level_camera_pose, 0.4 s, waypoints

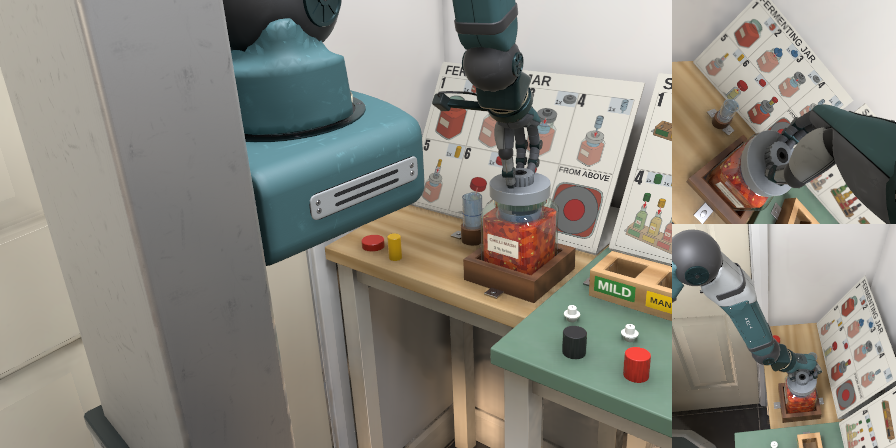R 242 452 1084, 2 100 1, 57 -2 82, 35, tips 15 21 124, 21 71 125, 4 72 125. Base. Camera 635, -4 43 90, 99 10 0
R560613521502600501557498582035t500500500i500500500m500500500 B500500500

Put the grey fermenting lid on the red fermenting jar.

R561612521504600503557495582063t500481500i500519500m499518500
